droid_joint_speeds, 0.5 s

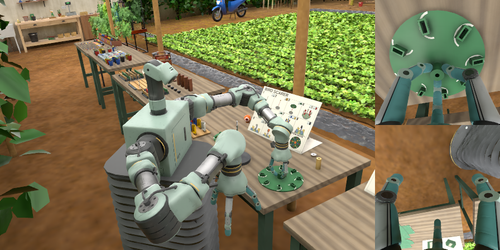R joints 101 62 -77 126 -121 133 108, 368 -290 278, 1 0 -100, -1 100 0, 142, tips 0 -82 147, 71 41 147, -71 41 147. L joints 87 53 -109 100 -119 82 85, 482 318 30, 0 1 -100, 49 87 0, 22, tips 0 18 147, 17 -10 147, -16 -9 147. Torso joints 327. Base. Camera 530 -1051 942, -32 85 -42, 95 31 -9

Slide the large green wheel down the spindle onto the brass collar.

[0.00, 0.00, 0.00, 0.00, 0.00, 0.00, 0.00, 0.00, 0.000, 0.000, 0.000, 0.000, 0.000, 0.000, 0.000, 0.000, 0.000, 0.11, 0.03, 0.01, 0.07, 0.02, 0.11, -0.03, 0.96, 0.000, -0.020, -0.013, -0.023, 0.014, -0.017, 0.023, 0.012, -0.019, 0.000, 0.000, 0.000, 0.000]
